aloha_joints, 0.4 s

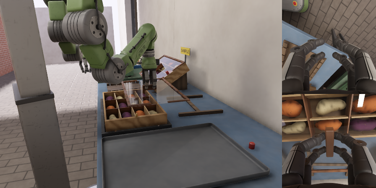R joints -24 -12 31 101 106 164 63, 392 -60 131, 1 1 -100, 40 92 1, 10, tips 18 -11 146, 18 15 146, -18 15 146, -18 -12 145. L joints 60 -10 47 77 116 152 -27, 276 540 142, 0 0 -100, -12 99 0, 19, tips 19 17 146, 18 -17 146, -18 -17 146, -18 16 147. Torso joints 790. Base. Camera -164 -830 398, 52 80 -31, 83 -56 -4
[1.054, -0.176, 0.827, 1.346, 2.031, 2.661, -0.479, 0.15, 0.019, 0.017, 0.146, 0.018, -0.017, 0.146, -0.018, -0.017, 0.146, -0.018, 0.016, 0.147, -0.411, -0.215, 0.539, 1.755, 1.845, 2.867, 1.096, 0.08, 0.018, -0.011, 0.146, 0.018, 0.015, 0.146, -0.018, 0.015, 0.146, -0.018, -0.012, 0.145, 0.790, 0.000, 0.000, 0.000]

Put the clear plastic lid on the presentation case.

[1.055, -0.176, 0.826, 1.347, 2.032, 2.660, -0.479, 0.15, 0.019, 0.017, 0.146, 0.018, -0.017, 0.146, -0.018, -0.017, 0.146, -0.018, 0.017, 0.147, -0.638, -0.371, 0.501, 1.950, 1.862, 2.859, 1.311, 0.00, 0.018, 0.026, 0.118, 0.018, -0.037, 0.102, -0.018, -0.037, 0.102, -0.018, 0.037, 0.103, 0.790, 0.000, 0.000, 0.000]
